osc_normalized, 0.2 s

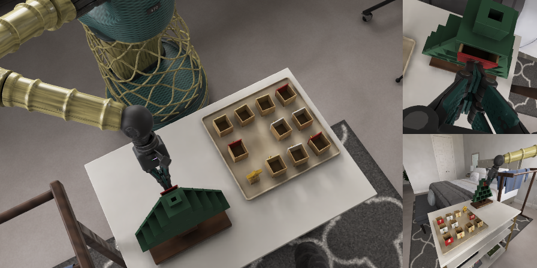R 782 -365 285, 43 -8 -90, -18 -98 0, 0. Base. Camera 1206 -472 1491, -36 21 -91, 62 78 -6

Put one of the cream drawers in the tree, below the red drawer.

[0.054, -0.011, -0.002, 0.001, 0.001, -0.009, 1.00, 0.000, 0.000, 0.000]
